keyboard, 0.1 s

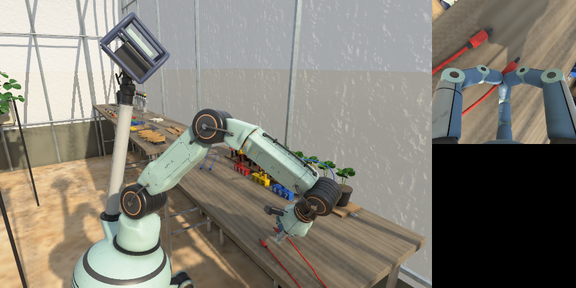R 208 522 711, -22 82 53, 64 -29 71, 2, tips 0 -11 132, 7 4 130, -7 6 133. Base. Camera 561, 0 30 96, 100 1 0

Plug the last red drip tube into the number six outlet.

> a1 r7 w9 k1 q1 l1 x2 thumb 0 2 -2 index -3 -2 -2 middle 3 -2 -3
